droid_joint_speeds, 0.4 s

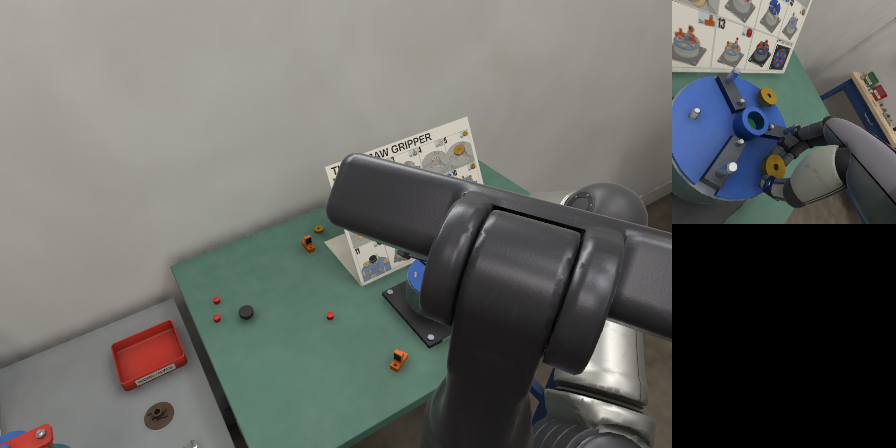R joints 128 31 20 100 -102 -54 121, 541 -267 962, 0 1 -100, 57 -82 -1, 20, tips 13 23 104, 20 55 105, 5 55 104, -8 34 53. Torso joints 835. Base. Camera -77 108 1721, 75 -16 -64, -25 -97 -5

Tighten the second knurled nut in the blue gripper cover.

[-0.51, -0.34, 0.22, -1.12, 1.17, -0.99, 0.76, 0.94, 0.002, 0.014, -0.005, 0.000, -0.005, -0.003, 0.000, -0.007, -0.002, 0.000, 0.000, -0.004, -0.002, 0.000, 0.000, 0.000]
